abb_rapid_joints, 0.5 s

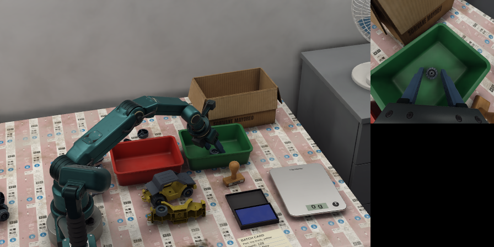R joints -29 63 52 11 33 162, 464 234 26, 42 35 -84, 63 -78 0, 44. Camera -8 -1283 1167, 20 81 -55, 97 -25 -1
MoveAbsJ [-28.6,63.0,52.0,10.8,32.7,162.0], vmax, fine, tool0;
g_MoveTo 44.4;

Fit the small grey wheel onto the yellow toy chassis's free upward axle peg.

MoveAbsJ [-28.4,63.5,50.9,11.3,33.6,161.8], vmax, fine, tool0;
g_MoveTo 4.4;
